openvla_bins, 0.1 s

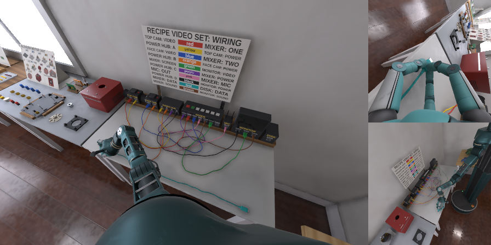R -469 137 789, -79 9 61, 9 -96 26, 7, tips 0 -17 152, 1 1 146, -14 8 152. Base. Head -18 50. Camera 734, 0 -65 -76

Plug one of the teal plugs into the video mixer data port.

132 119 128 128 132 134 0 128 128 128 128 128 128 128 128 128 128 128 128 128 128
